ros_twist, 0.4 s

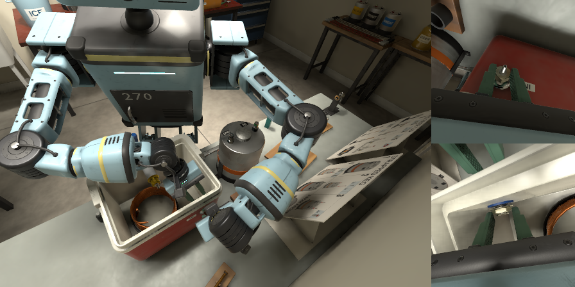R 389 147 903, 18 44 -88, 45 -84 -32, 32. L 452 183 902, -49 -16 -86, 48 -87 -12, 25. Base. Camera 703 146 1542, -64 9 -76, 7 100 6

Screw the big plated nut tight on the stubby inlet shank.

right_twist: {linear: {x: -0.002, y: 0.000, z: -0.001}, angular: {x: 0.58, y: 0.34, z: -0.01}}
right_gripper: {position: 0.020}
left_twist: {linear: {x: -0.006, y: 0.000, z: -0.003}, angular: {x: -1.33, y: -0.73, z: 0.07}}
left_gripper: {position: 0.012}
cmd_vel: {linear: {x: 0.000, y: 0.000}, angular: {z: 0.000}}
